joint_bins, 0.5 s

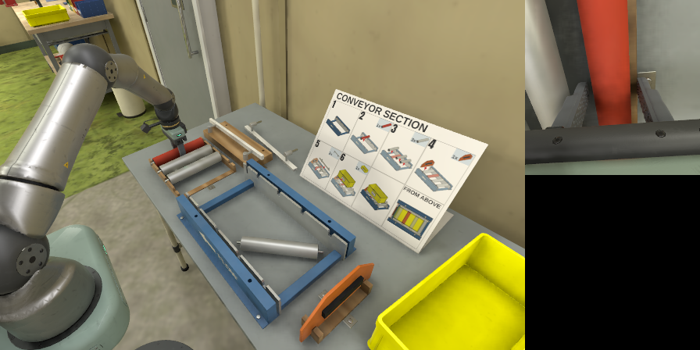R joints -42 59 7 73 -8 49 50, 482 460 20, 0 0 -100, -2 100 0, 54. Torso joints 537. Base. Camera 227 -476 657, 42 63 -65, 80 -60 -6

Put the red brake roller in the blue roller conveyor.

128 121 128 130 129 132 127 59 128 128 128 128
